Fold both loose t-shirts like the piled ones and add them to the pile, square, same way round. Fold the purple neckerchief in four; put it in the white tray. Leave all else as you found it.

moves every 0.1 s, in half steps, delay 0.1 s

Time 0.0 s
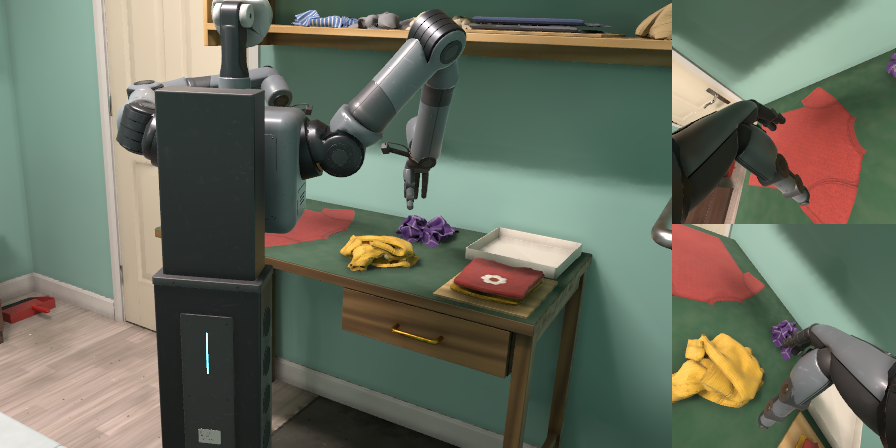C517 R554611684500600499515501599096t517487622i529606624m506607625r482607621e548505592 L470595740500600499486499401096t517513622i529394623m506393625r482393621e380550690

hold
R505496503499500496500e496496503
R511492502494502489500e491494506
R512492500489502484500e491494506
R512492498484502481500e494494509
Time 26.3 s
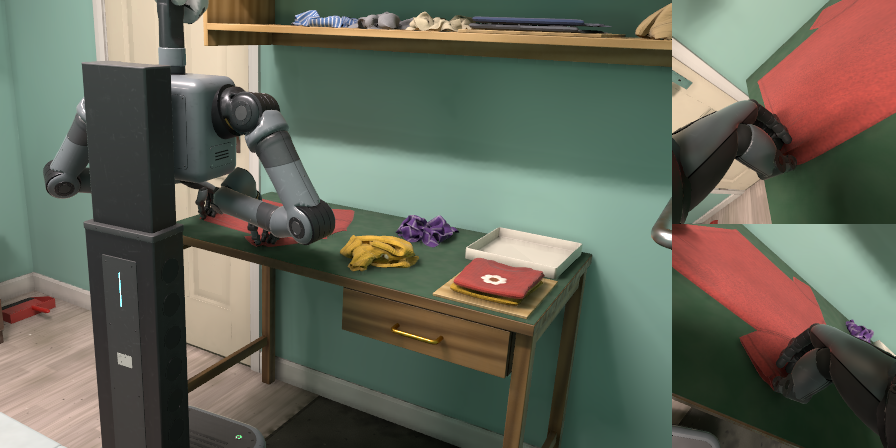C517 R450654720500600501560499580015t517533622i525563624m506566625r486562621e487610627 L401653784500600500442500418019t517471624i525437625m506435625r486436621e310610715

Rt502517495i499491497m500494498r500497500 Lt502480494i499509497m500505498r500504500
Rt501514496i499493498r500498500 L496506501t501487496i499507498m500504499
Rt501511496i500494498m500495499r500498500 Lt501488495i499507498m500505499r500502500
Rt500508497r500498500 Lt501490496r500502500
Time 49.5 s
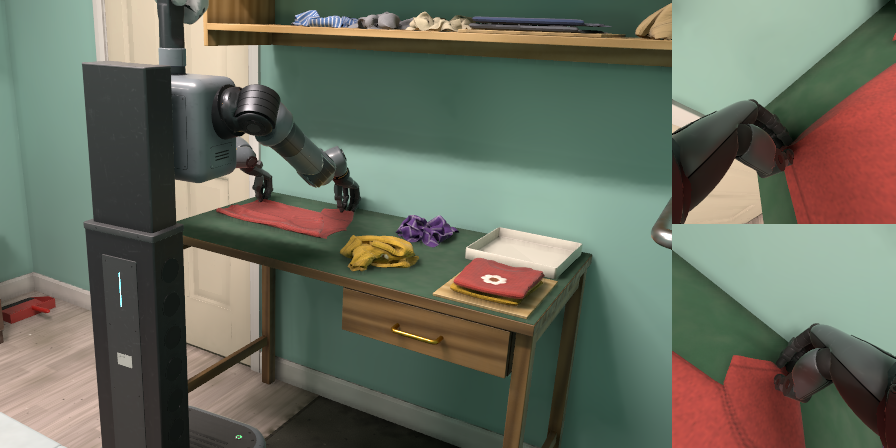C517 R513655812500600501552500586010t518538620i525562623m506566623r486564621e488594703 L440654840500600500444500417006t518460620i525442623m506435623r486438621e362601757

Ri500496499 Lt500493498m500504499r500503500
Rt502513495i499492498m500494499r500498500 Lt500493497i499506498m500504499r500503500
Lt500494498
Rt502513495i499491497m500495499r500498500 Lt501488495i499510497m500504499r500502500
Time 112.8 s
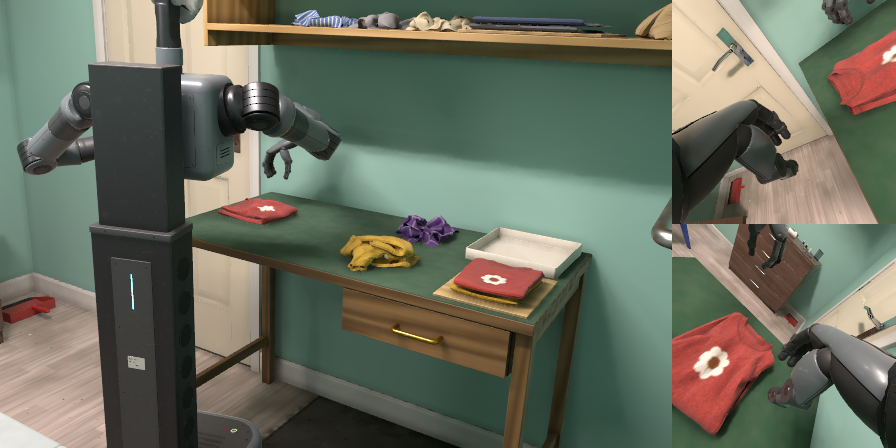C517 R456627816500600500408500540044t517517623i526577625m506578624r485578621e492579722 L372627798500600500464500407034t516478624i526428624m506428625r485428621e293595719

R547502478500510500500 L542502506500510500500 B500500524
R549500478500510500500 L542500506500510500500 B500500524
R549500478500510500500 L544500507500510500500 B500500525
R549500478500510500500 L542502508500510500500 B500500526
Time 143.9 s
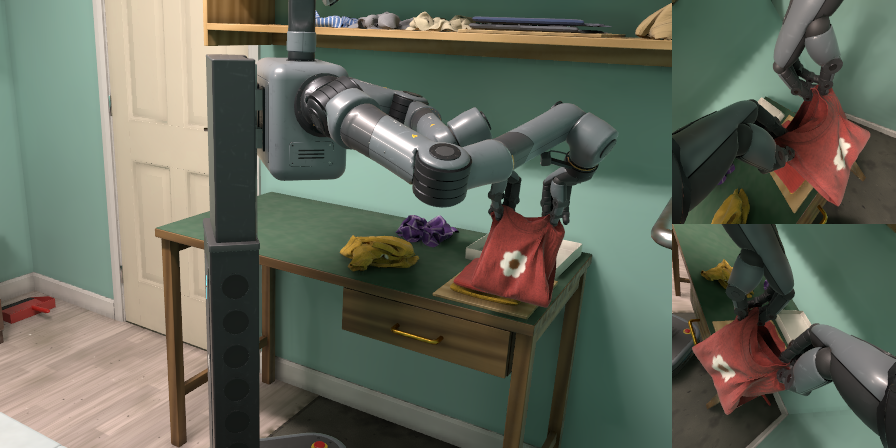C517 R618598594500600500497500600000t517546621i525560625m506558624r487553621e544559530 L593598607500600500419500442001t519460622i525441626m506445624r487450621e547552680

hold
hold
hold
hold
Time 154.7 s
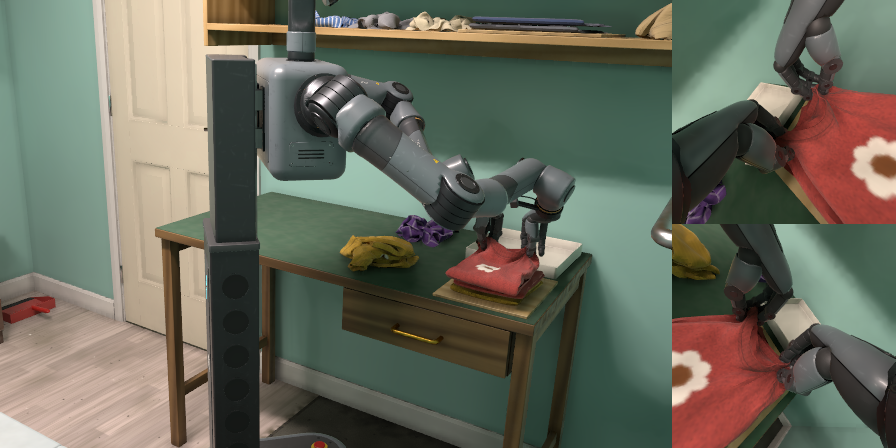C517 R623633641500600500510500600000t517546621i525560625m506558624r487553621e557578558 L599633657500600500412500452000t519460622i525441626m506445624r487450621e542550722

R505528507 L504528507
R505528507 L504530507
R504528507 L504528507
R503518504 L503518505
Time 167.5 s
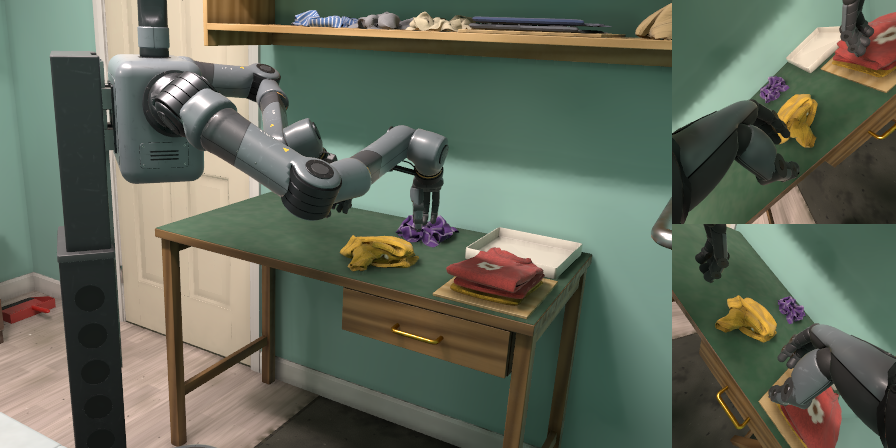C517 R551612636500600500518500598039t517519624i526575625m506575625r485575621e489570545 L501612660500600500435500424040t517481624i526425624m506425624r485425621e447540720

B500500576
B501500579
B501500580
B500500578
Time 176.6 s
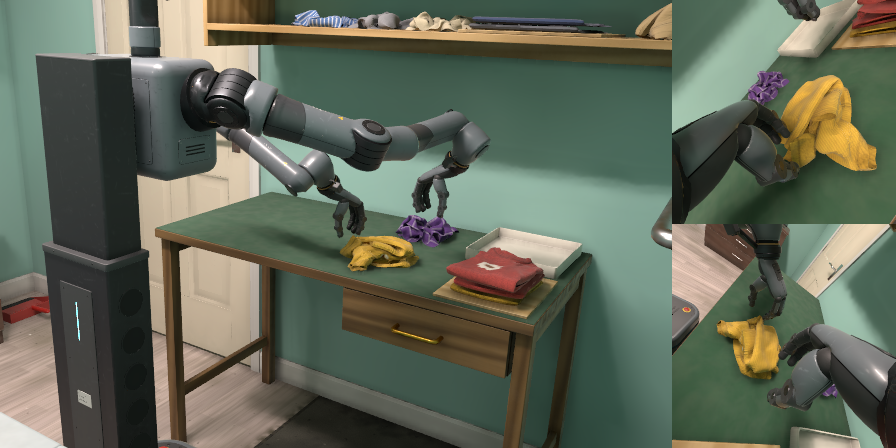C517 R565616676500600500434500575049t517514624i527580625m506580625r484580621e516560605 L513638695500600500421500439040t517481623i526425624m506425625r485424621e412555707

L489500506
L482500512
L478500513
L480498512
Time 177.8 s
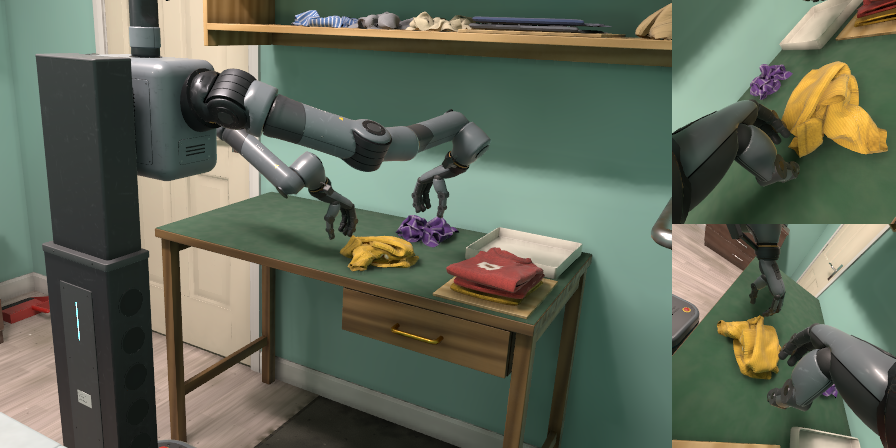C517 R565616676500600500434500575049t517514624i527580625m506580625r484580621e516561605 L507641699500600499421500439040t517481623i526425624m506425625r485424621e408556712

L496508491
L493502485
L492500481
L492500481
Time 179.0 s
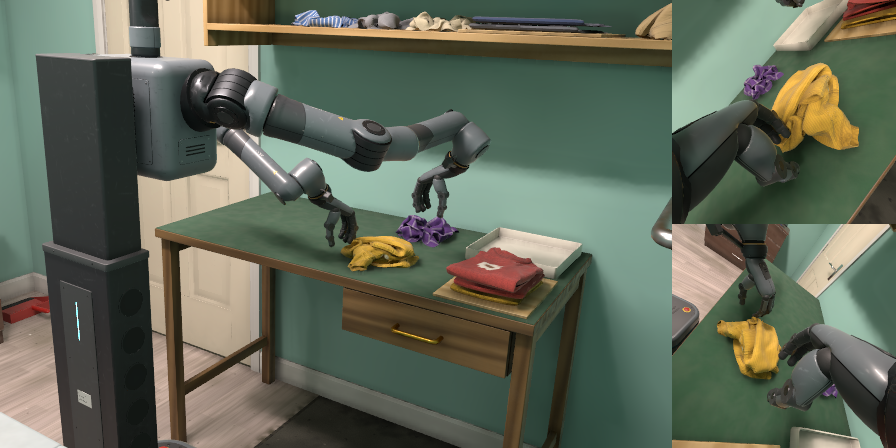C517 R565616676500600500434500575049t517514624i527580625m506580625r484580621e516561605 L508643690500600499421500439040t517481623i526425624m506425625r485424621e410558708

L504500491
hold
hold
hold
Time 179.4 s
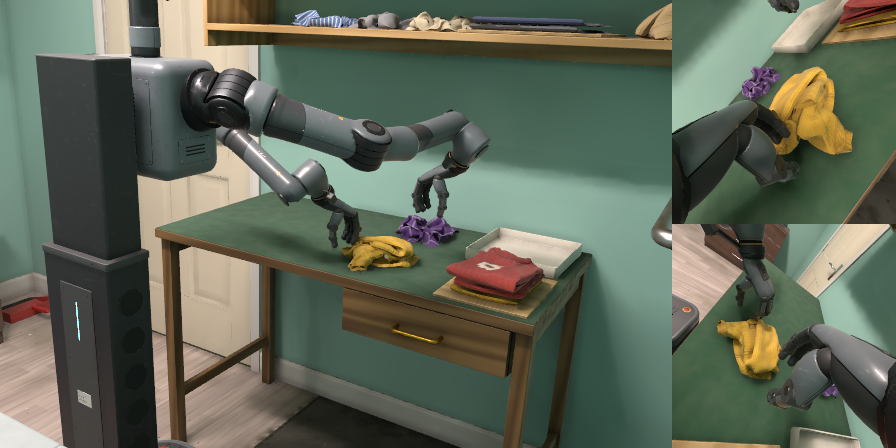C517 R565616676500600500434500575049t517514624i527580625m506580625r484580621e516561605 L509643688500600499421500439040t517481623i526425624m506425625r485424621e412558706

L498504498
L500510498
L500512498
L500512498
L500512498
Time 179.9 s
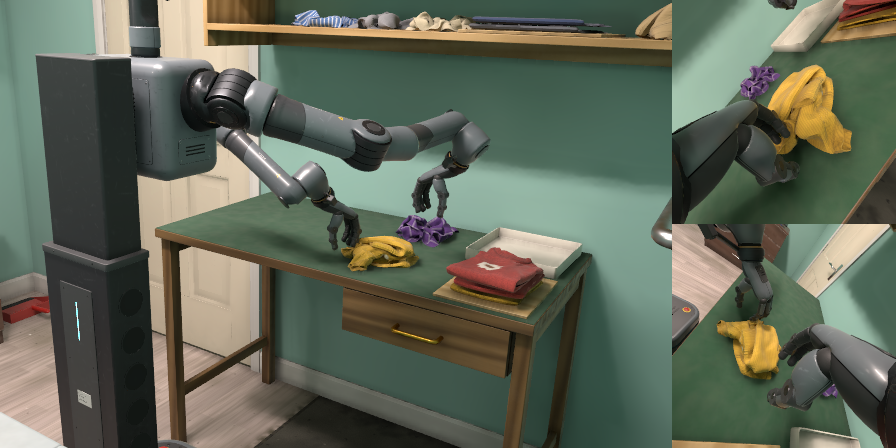C517 R565616676500600500434500575049t517514624i527580625m506580625r484580621e516561605 L509645688500600499421500439040t517481623i526425624m506425625r485424621e412560706

L500512498
hold
hold
hold
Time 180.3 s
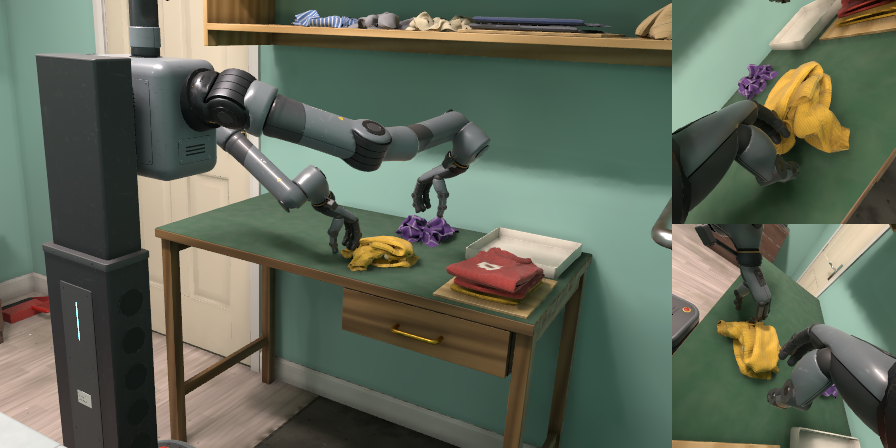C517 R565616676500600500434500575049t517514624i527580625m506580625r484580621e516561605 L510647688500600500421500439040t517481623i526425624m506425625r485424621e412561704

Lt500498500m500501499r500505500
L500500500t500492499i500504500m500503499r501506500
Lt500498500i500501500m500501500r500503500
Lt500493499i500504499m500503499r500503500
Lt500503501i500500501m500501500r500498500
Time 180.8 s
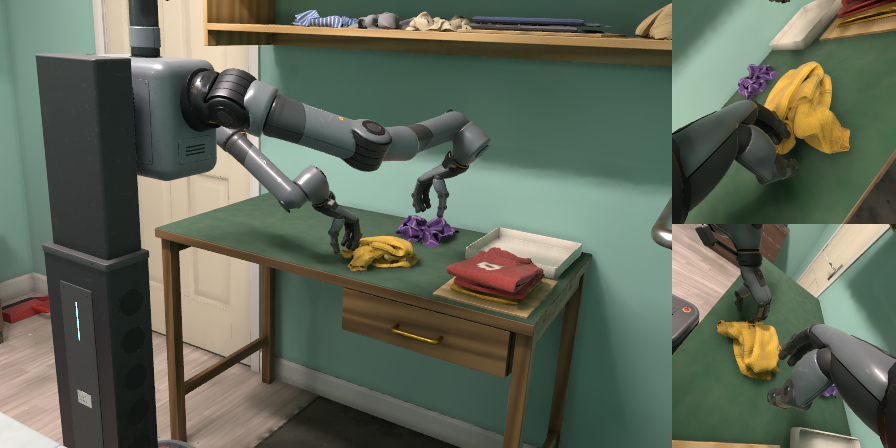C517 R565616676500600500434500575049t517514624i527580625m506580625r484580621e516561605 L510647688500600499421500439034t517477623i526427624m506427624r485429621e412561704

Lt500502500i500499500m500499500r500501500
Lt500496500i500503500m500501500r500503500
Lt500499501i500502500m500501501r500501500
Lt500496500i500503500m500501500r500502500
Lt501489498i499507499m500504500r500503500
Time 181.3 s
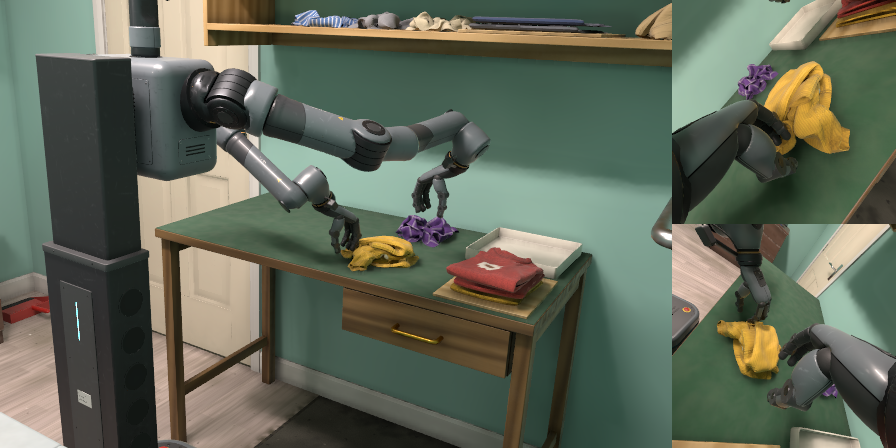C517 R565616676500600500434500575049t517514624i527580625m506580625r484580621e516561605 L510647688500600499421500439030t517475624i526430625m506428625r485431621e412561704

L498500500t500499500i500501500m500501500r500501500
L500500502t500494499i500503500m500502500r500503500e497512496
Lt499504501i500500501m500502500r500501500e495518495
Lt500498500i500502500m500501500r500503500
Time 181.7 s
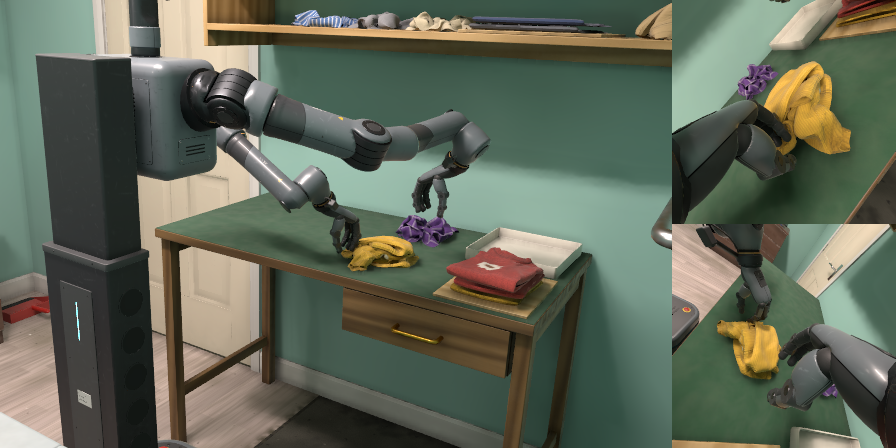C517 R565616676500600500434500575049t517514624i527580625m506580625r484580621e516561605 L510647688500600499421500439021t517469623i525433624m506430624r486434621e412562704

L498498498502500500500t501490497i499507498m500504499r500503500
Lt500502500i500500499m500502500r500499500
Lt500503501i500500501m500504500r500499500
L498500500t500502501i500499501m500499500r500503500
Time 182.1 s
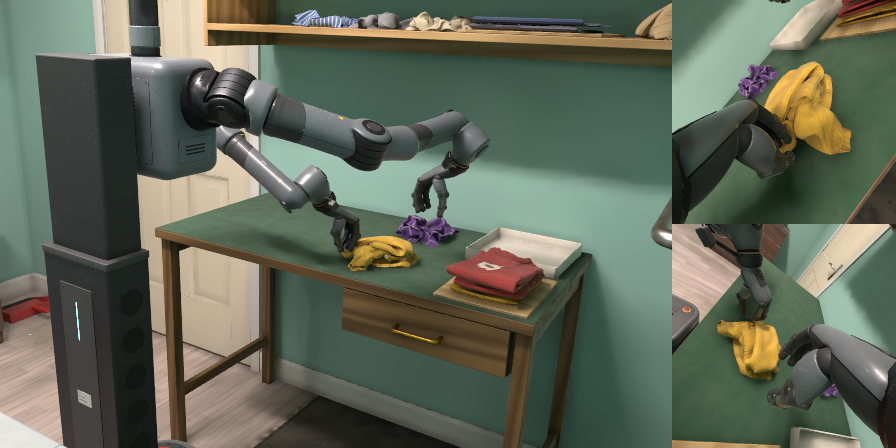C517 R565616676500600500434500575049t517514624i527580625m506580625r484580621e516560605 L510647688500600500421500439016t517467622i525436624m506434624r486435621e411563703

Lt500502501i500500501m500501501r500501500
Lt500497499i500502499m500501500r500504500
Lt501490497i500506498m500504499r500504500
Lt500499501i500502500m500504500r500501500
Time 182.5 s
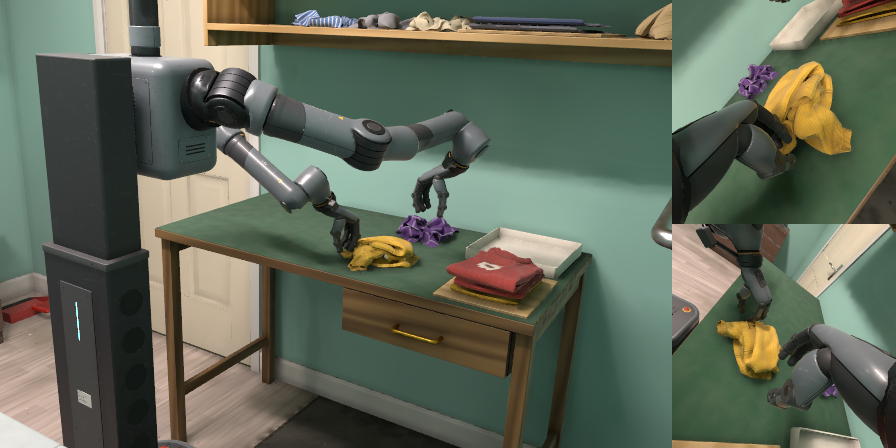C517 R565616676500600500434500575049t517514624i527580625m506580625r484580621e516560605 L510647689500600500421500439015t517468623i525437624m506435624r486438621e411563703

L500498500t500496500i500503500m500502500r500502500
Lt499505502i500498501r500498500
hold
L498500500
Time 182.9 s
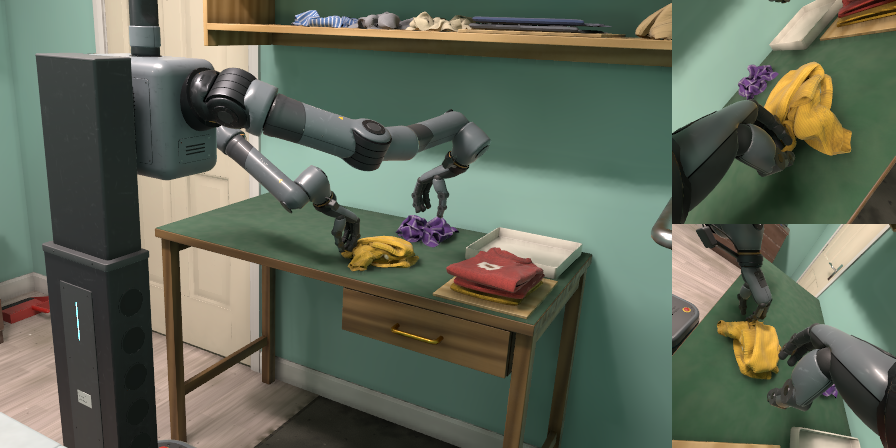C517 R565616676500600500434500575049t517514624i527580625m506580625r484580621e516560605 L511647689500600500421500439011t517466623i525439624m506438624r486439621e412563703

Lt500499500r500503500
Lt501493498i500503499m500501500r500505500
Lt500498500i500502500r500502500
Lt500497499r500502500
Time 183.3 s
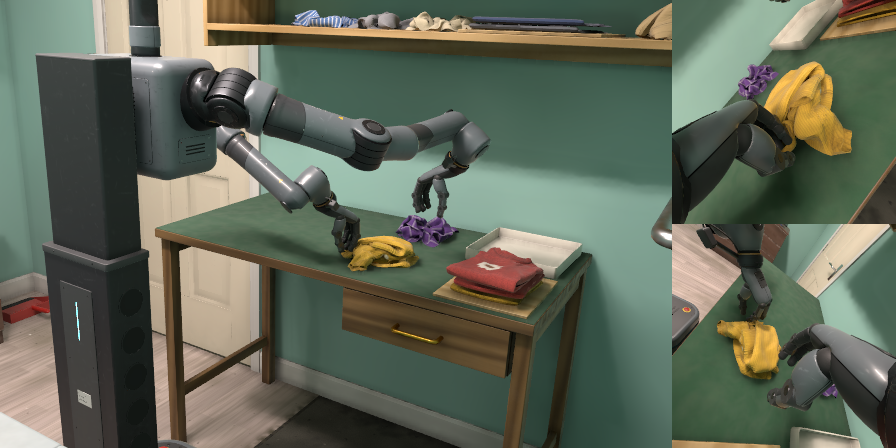C517 R565616676500600500434500575049t517514624i527580625m506580625r484580621e516560605 L511647689500600500421500439009t517464623i525439624m506438624r486442621e412563703

Lt501491497i500504499m500502499
Lt500502500i500501500m500501500r500499500
Lt500503501m500499500r500502500
Lt500496499i500504499m500501500
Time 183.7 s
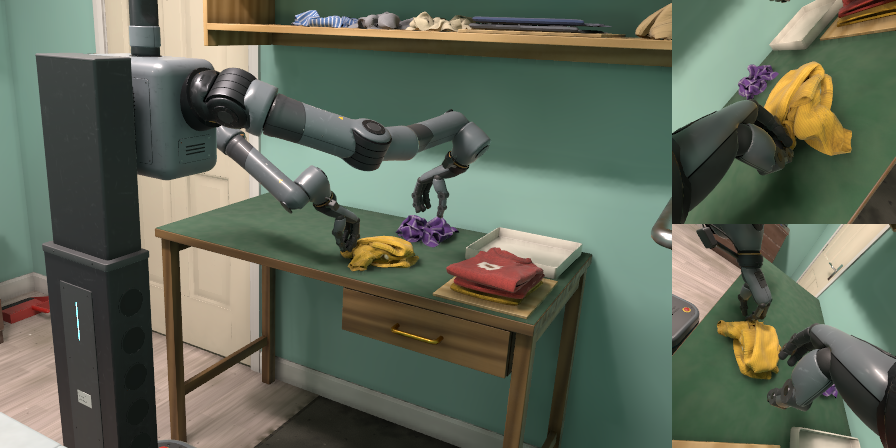C517 R565616676500600500434500575049t517514624i527580625m506580625r484580621e516560605 L511647689500600500421500439004t517461622i525442624m506440624r486442621e412563703

L500500500t499501501i500501500m500503500r500501500
Lt501493498i500504499m500502500r500502500
L498498500t500504502i500499501m500500501r500499500
Lt500498500i500501500m500501500r500502500
Lt501492497i500504498m500503499r500502500
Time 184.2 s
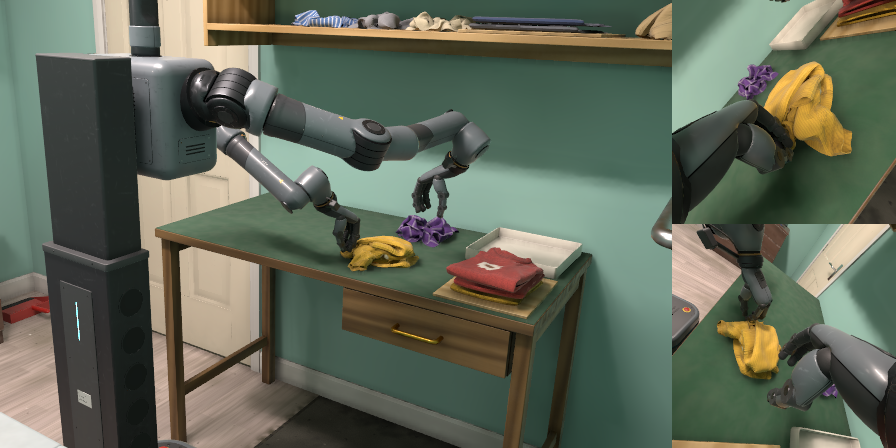C517 R565616676500600500434500575049t517514624i527580625m506580625r484580621e516560605 L511648689500600500421500439000t517459622i524444624m506441624r487444621e412564703

Lt500498501i500503501m500504500r500506500
L498500500i500501501m500504500r501506500
Lt499501502i500503501m500503501r501506500
Lt500496500i499506499m500504500
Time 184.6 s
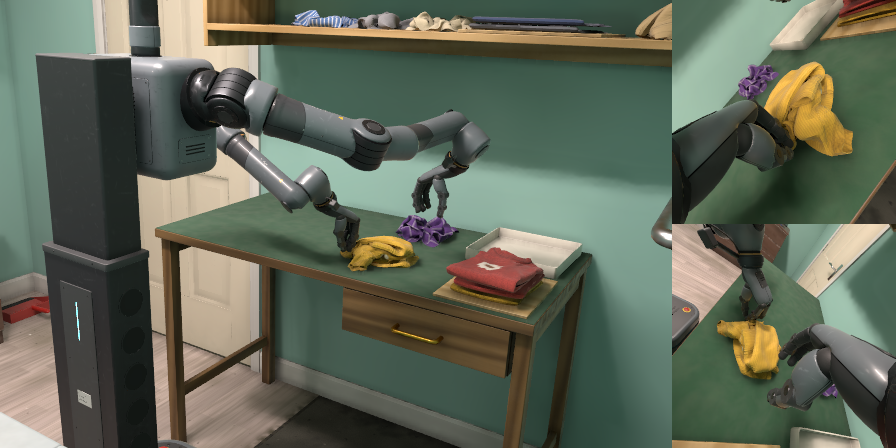C517 R565616676500600500434500575049t517514624i527580625m506580625r484580621e516560605 L511647689500600500421500439000t517459623i524445625m506445624r487449621e412563703

Lt500494499m500504500
Lt500495500i499506499m500505500
Lt501495499i500504499m500503500
Lt502484495i499509497m500504498
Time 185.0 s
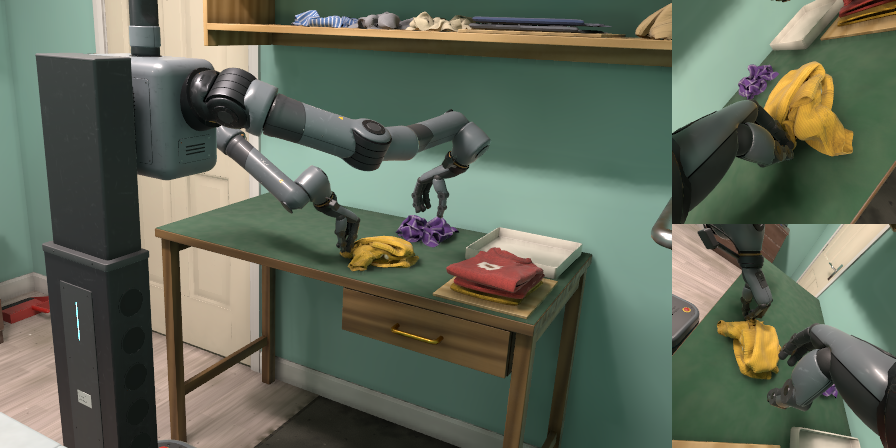C517 R565616676500600500434500575049t517514624i527580625m506580625r484580621e516560605 L511648689500600500421500439000t516459625i524448625m506449625r487452621e412564703

Lt504472488i499516493m500507495
Lt505466483i498521490m500510494
hold
hold
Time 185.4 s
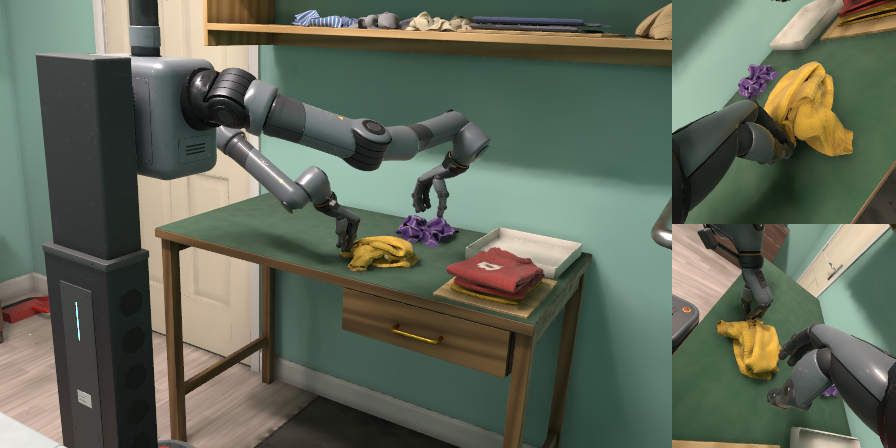C517 R565616676500600500434500575049t517514624i527580625m506580625r484580621e516560605 L511648689500600500421500439000t515455624i524449625m506449625r487452621e412564703

Lm500510495
L498496498
L494486499
L490476502
L488472502
L488472502
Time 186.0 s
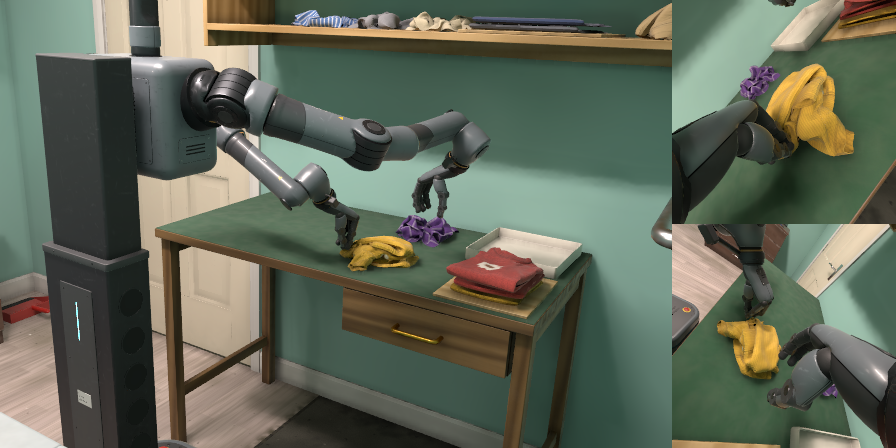C517 R565616676500600500434500575049t517514624i527580625m506580625r484580621e516560605 L510645689500600500421500439000t515454623i524449625m506449625r487452621e411562705

L490470500
L490470500t502503500i500500499m500500499r500496500
L488472500t501504500i500499500m500499500
L488474502
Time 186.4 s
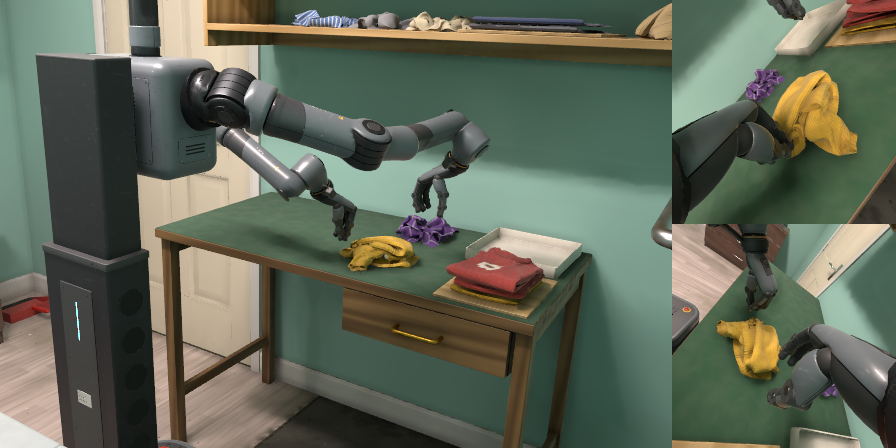C517 R565616676500600500434500575049t517514624i527580625m506580625r484580621e516560605 L508639690500600500421500439000t515456624i524448625m506449625r487452621e409559709

Lt500499499i500501500
Lt500497499i500502499m500501500
Li500502499
Li500502499
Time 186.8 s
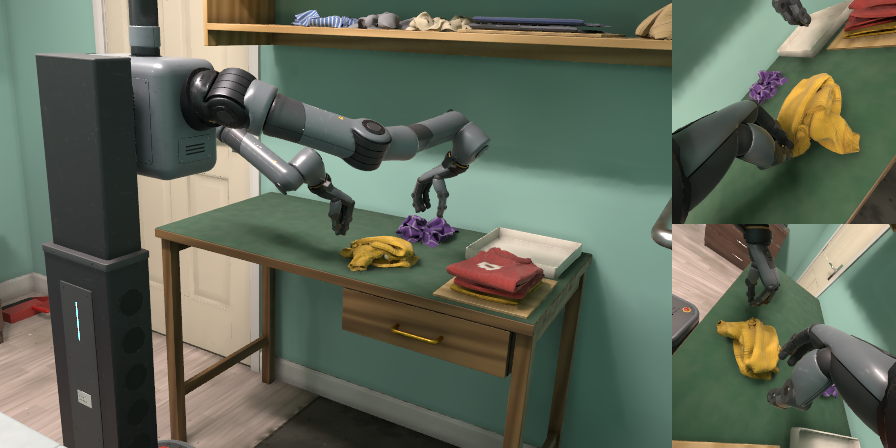C517 R565616676500600500434500575049t517514624i527580625m506580625r484580621e516560605 L507636690500600500421500439000t516458623i524448625m506449625r487449621e408558711

L498498498t501497499
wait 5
Lm500501499
hold
hold
Lt500496499m500501500
L500500498t500497499
L502502498t500501499i500499500m500498500r500497500
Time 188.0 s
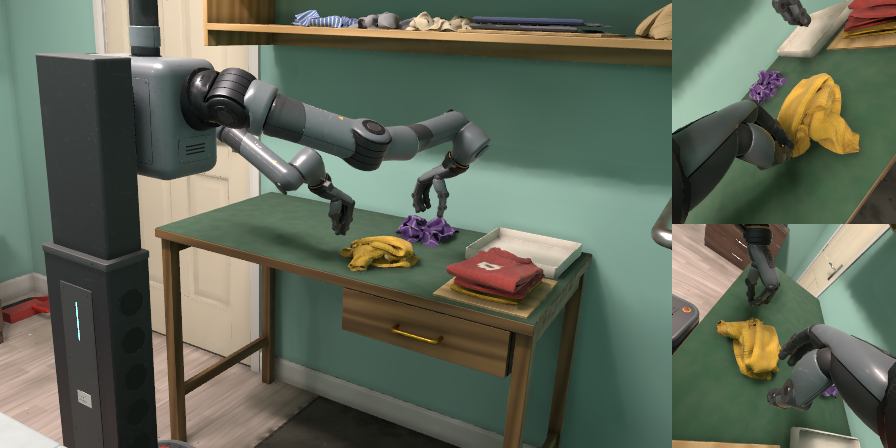C517 R565616676500600500434500575049t517514624i527580625m506580625r484580621e516560605 L507635690500600500421500439000t516458623i524447625m506449625r487449621e408557711

L504502499t500505500i500496500m500496500r500495500
L504502499t500510500i501491500m500492500r499493499
L504502499t501505500i500495500m500495500r500496500
L504502499t501508500i501492500m500492500r499492500
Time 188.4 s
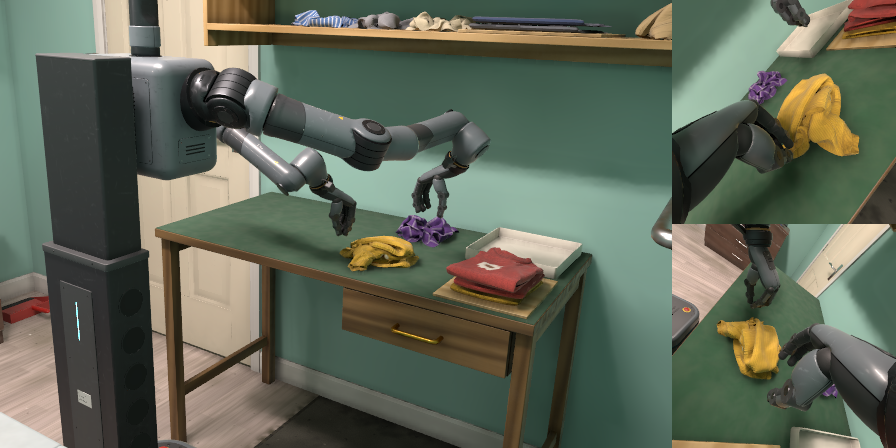C517 R565616676500600500434500575049t517514624i527580625m506580625r484580621e516560605 L508636690500600500421500439002t516463623i524444625m506445625r487444621e409558710

L504502499t501503501i500497500m500496500r500495500
L505502497t500507501i501493500m500492500r499492500
L505502497t500504500i500497500m500496500r500496500
L504502499t500507500i501493500m500493500r499493500
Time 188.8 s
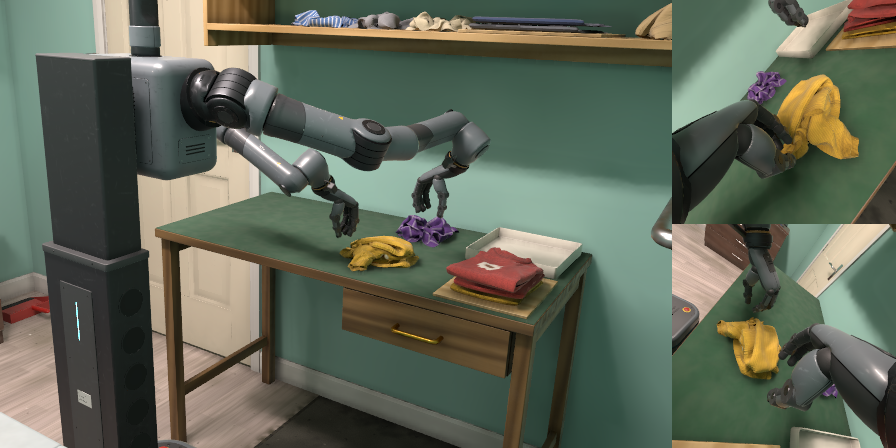C517 R565616676500600500434500575049t517514624i527580625m506580625r484580621e516560605 L510637690500600500421500439016t517470624i525437625m506437625r486436621e410558708

L504502499t500502500i500498500m500498500r500498500
L504502499t500507500i501494500m500493500r499494500
L504502499t500503500i500497500m500497500r500497500
L504502497t500507500i501493500m500493500r499493500
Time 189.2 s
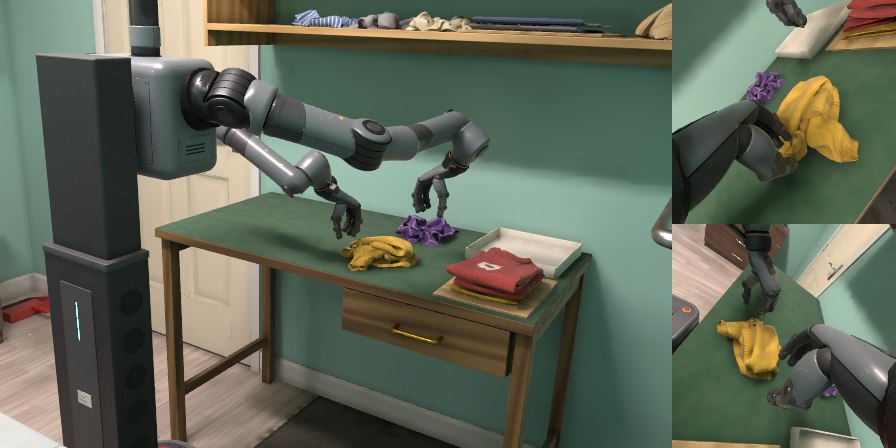C517 R565616676500600500434500575049t517514624i527580625m506580625r484580621e516560605 L511637690500600500421500439028t517475624i526431625m506431625r485431621e411559707

L504508497
L502520500
L498528500e504510489
L498530498
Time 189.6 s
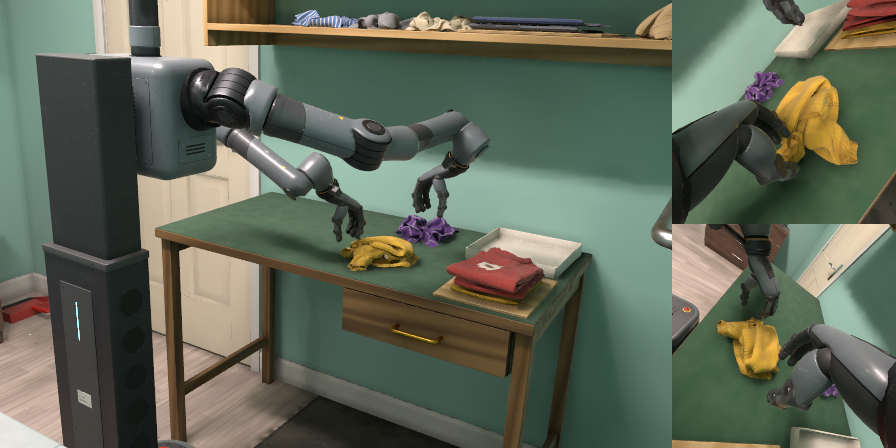C517 R565616676500600500434500575049t517514624i527580625m506580625r484580621e516560605 L512640689500600500421500439041t516481624i526424625m506424625r485424621e412560705

L498530500
L498532500
L498530498
L496530499
